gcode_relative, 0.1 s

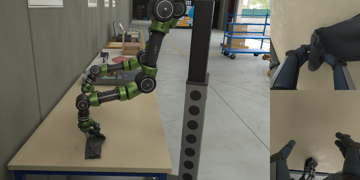R 581 81 912, -16 17 -97, -72 -69 0, 110, tips 0 -64 145, 12 63 147, -12 63 147. L 408 340 862, -15 -61 -77, 18 75 -63, 4, tips 0 12 145, 12 -9 146, -12 -8 148. Base. Camera -188 1463 1556, 29 -90 -32, -95 -31 2

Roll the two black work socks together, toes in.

T1 G91 G1 X0.0 Y0.0 Z0.0 A0.0 B0.0 C0.0 S110.0
T2 G91 G1 X-0.8 Y-2.9 Z0.6 A-2.1 B0.3 C1.1 S0.0
